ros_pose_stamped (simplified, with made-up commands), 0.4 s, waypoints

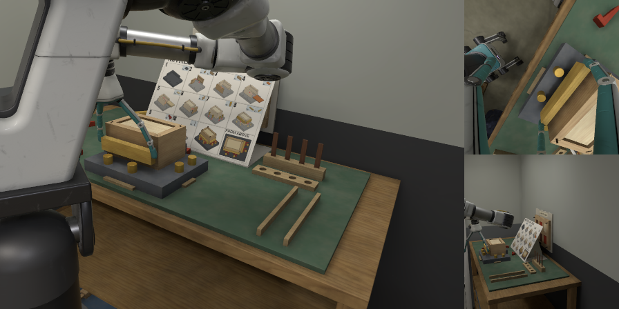R 459 -208 88, 4 -7 -100, 51 -86 8, 175, tips 0 -111 194, 90 51 197, -90 51 197. Base. Camera -384 -12 456, 77 -51 -39, -52 -85 8
pose: {position: {x: 0.4588, y: -0.2079, z: 0.0884}, orientation: {x: 0.963, y: 0.265, z: 0.010, w: 0.040}}
gripper: {position: 0.1749}
thumb: {thumb_x: 0.0000, thumb_y: -0.1112, thumb_z: 0.1936}
index: {index_x: 0.0904, index_y: 0.0514, index_z: 0.1968}
middle: {middle_x: -0.0902, middle_y: 0.0511, middle_z: 0.1970}
base: {forward: 0.0000, left: 0.0000, turn_left: 0.000}

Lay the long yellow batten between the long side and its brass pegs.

pose: {position: {x: 0.4639, y: -0.2137, z: 0.0685}, orientation: {x: 0.965, y: 0.259, z: 0.009, w: 0.035}}
gripper: {position: 0.1747}
thumb: {thumb_x: 0.0000, thumb_y: -0.1114, thumb_z: 0.1935}
index: {index_x: 0.0686, index_y: 0.0482, index_z: 0.2037}
middle: {middle_x: -0.0691, middle_y: 0.0474, middle_z: 0.2038}
base: {forward: 0.0001, left: 0.0000, turn_left: 0.000}
